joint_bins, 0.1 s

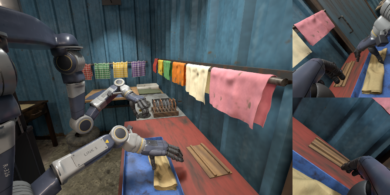R joints 27 0 -69 93 -48 -52 59, 471 -6 863, 39 0 -92, 92 0 39, 96, tips 15 -12 123, 21 104 125, 4 106 125, -13 106 122, -27 102 104. L joints -4 3 46 112 63 -103 -69, 389 222 978, 27 -32 -91, -59 69 -42, 52, tips 15 -13 124, 24 -80 125, 7 -81 125, -10 -40 66, -21 -39 60. Torso joints 656. Base. Camera 357 -478 1290, 9 95 -29, 99 -11 -5

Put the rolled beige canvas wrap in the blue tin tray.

127 128 128 127 123 129 132 255 128 128 128 128 128 128 128 128 128 128 128 128 128 128 128 128 128 128 128 128 128 128 140 128 128 128 128 128 128 128 128 128 128 128 128 128 128 128 128 128 128 128
